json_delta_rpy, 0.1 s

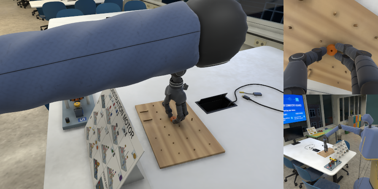R 816 -478 34, 0 -3 -100, -37 -93 3, 21, tips 0 -22 176, 15 21 177, -15 21 177. Base. Camera 123 -710 650, 71 42 -56, 51 -86 -1

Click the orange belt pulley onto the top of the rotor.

{"arm": {"position": {"x": 0.2, "y": -0.1, "z": 4.8}, "grip": 0.04}}
